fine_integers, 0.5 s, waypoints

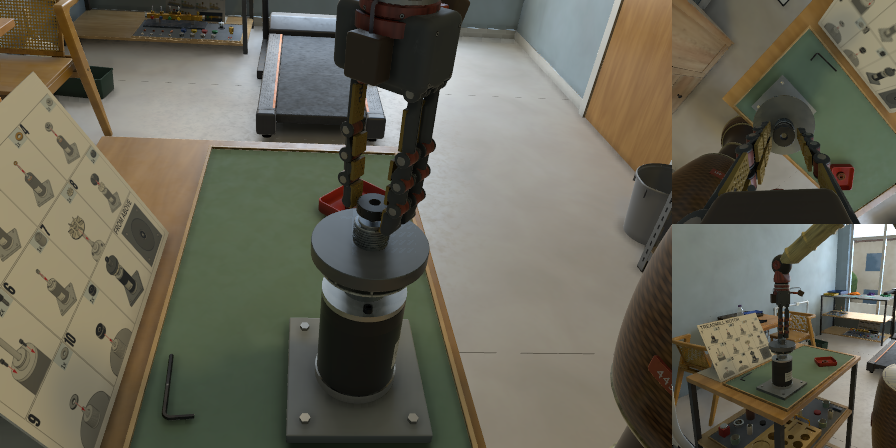R 597 -96 271, 0 0 -100, 56 -83 0, 42. Base. Camera 790 340 568, -27 -77 -57, -95 29 6
59669,-9554,27083,-30022,-9170,-51,4168,0,0,0

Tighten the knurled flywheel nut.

59688,-9540,27065,-19612,-24543,-20,4171,-17,2,0
